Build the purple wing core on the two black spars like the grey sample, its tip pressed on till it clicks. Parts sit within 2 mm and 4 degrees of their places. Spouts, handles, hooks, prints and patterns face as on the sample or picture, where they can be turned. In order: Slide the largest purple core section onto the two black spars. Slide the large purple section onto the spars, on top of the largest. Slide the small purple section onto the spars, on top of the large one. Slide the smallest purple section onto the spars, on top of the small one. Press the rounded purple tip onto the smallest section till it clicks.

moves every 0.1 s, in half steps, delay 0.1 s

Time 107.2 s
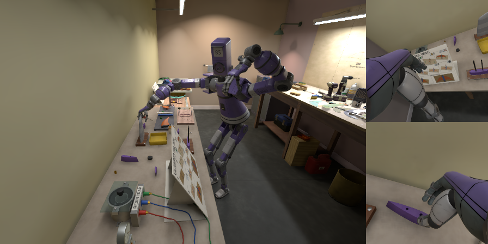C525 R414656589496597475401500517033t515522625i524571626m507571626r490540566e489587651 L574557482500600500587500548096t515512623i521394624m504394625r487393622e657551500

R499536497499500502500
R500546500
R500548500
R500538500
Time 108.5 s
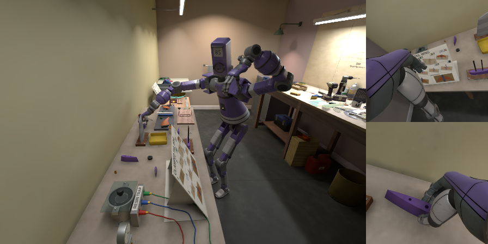C525 R414668589495597475401500517025t515527625i524567626m507566626r490540566e490594647 L574557482500600500587500548096t515512623i521394624m504394625r487393622e657550500

Rt500505500i500494500m500494500
Rt500506499i500493499m500494499
Rt500506498i500497498m499497498
Rt501515495i499494497m499494496r500500498
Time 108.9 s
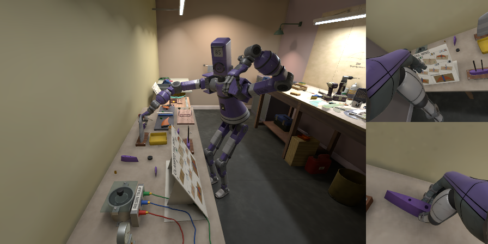C525 R413668589495597475401500517017t515529625i524562626m507562626r490540566e490594647 L574557482500600500587500548096t515512623i521394624m504394625r487393622e657550500

Rt502523492i498490497m499491496r500500497
Rt502524491i498489496m499489495
R503494499t502523492r500500497
R509468499i498488496r500500497
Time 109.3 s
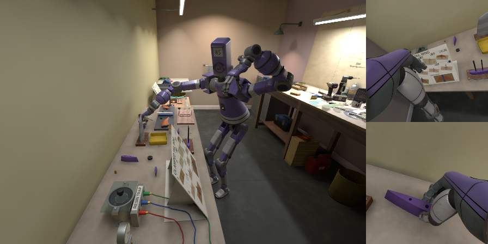C525 R414668589495597475401500517015t515532624i524562625m506562625r490540563e490594647 L574557482500600500587500548096t515512623i521394624m504394625r487393622e657551500

R515440498500502500500
R532430499500514500500r500500497
R546438500500528500500
R555448498500536500500r500501497
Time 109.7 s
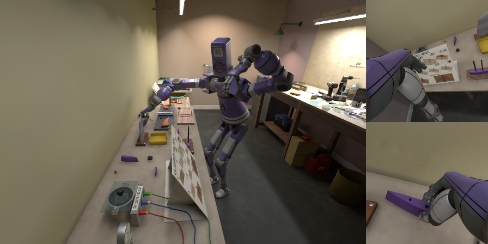C525 R419656589493597475403499524015t515531624i524561625m505561625r490540560e490588652 L574557482500600500587500548096t515512623i521394624m504394625r487393622e657550500

R559456498501538498500
R564464497501540498500
R568470498501540498500m500490496r500501499e497478489
R570474497501538498500
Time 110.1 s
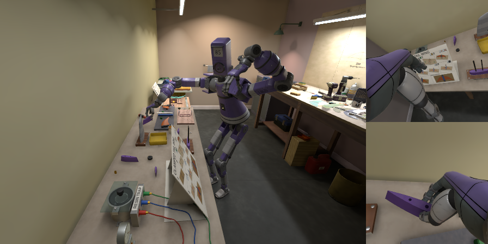C525 R431647589486596477413499550015t515531624i524561625m505561625r490541557e490583654 L574557482500600500587500548096t515512623i521394624m504394625r487393622e657550500

R572478497503538499500
R571482495503538499500r500501499
R573486496501540498500
R575490496501540498500
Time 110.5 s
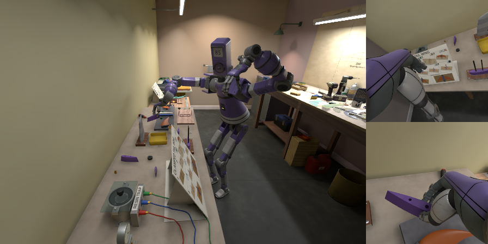C525 R446642588481596482431499572015t515531624i524561625m506562625r490542556e489580651 L574557482500600500587500548096t515512623i521394624m504394625r487393622e657551500

R575492496501538498500e498488466
R575494494501538498500e499476458
R573494496501540498500e500472452
R575496496503540499500e502468453
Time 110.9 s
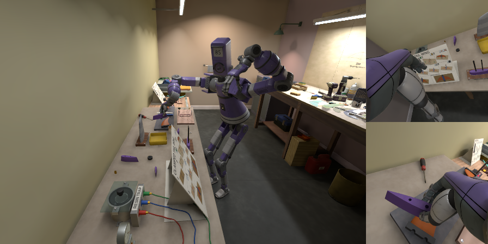C525 R462641588476596488454500589015t515531624i524561625m506562625r490543556e489577644 L574558482500600500587500548096t515512623i521394624m504394625r487393622e657550500

R573496496503538499500e505468451
R575500496501540498500e507470452
R573500496501540498500e509468451
R575506496501540498500e512468449
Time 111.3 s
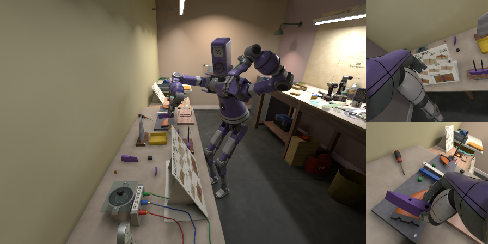C525 R477640588474596495481500598015t515531624i524561625m506562625r490543556e490571634 L574557482500600500587500548096t515512623i521394624m504394625r487393622e657550500

R575510496501540498500e514470450
R573514496501540498500e512480456
R571522495501540498500e508502461
R568528496500540500500e502520473
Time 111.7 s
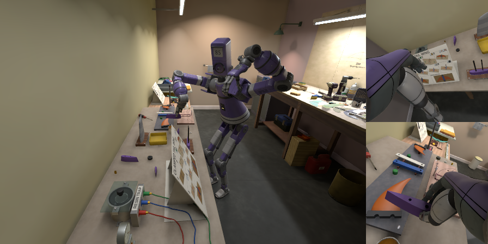C525 R490642588474596502506500600015t515531624i524561625m506562625r490543556e492565625 L574558482500600500587500548096t515512623i521394624m504394625r487393622e657551500

R564532495500538500500e501526475
R559544498501538498500e500532479
R551548497499538497500
R539544497499528497500
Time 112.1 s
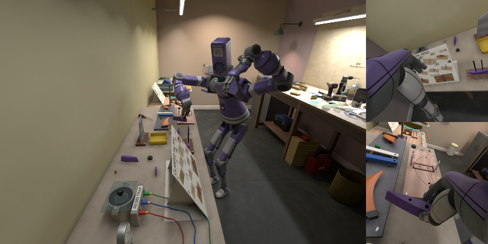C525 R506650587476596510537500593015t515531624i524561625m506562625r490543556e493570619 L574557482500600500587500548096t515512623i521394624m504394625r487393622e657550500

R524536497500516500500
R515526500500508500500
R508514500
R504506501
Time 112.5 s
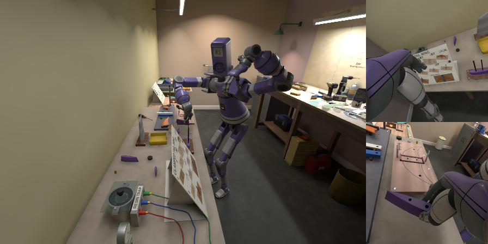C525 R510657587477596512547500588015t515531624i524561625m506562625r490543556e493576617 L574557482500600500587500548096t515512623i521394624m504394625r487393622e657550500

R502504501
R500502500500502500500
R501500498
hold
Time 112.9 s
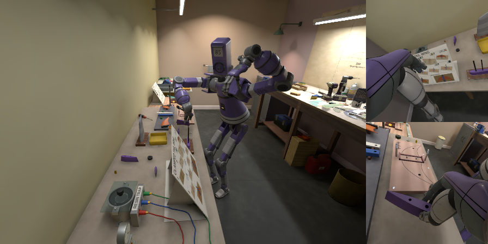C525 R511658587477597513548500588015t515531624i524561625m506562625r490543556e493577617 L574557482500600500587500548096t515512623i521394624m504394625r487393622e657550500

R500498500
hold
Ri498487496m500490496
R500506500
R500516500502500501500
R500526500501500503500
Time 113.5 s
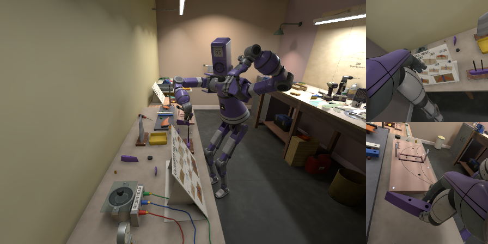C525 R511658587477597513548500588015t515531624i524561626m506562625r490543556e493577617 L574557482500600500587500548096t515512623i521394624m504394625r487393622e657550500

R500532500503500505500
R502534501
R502528501
R500522500
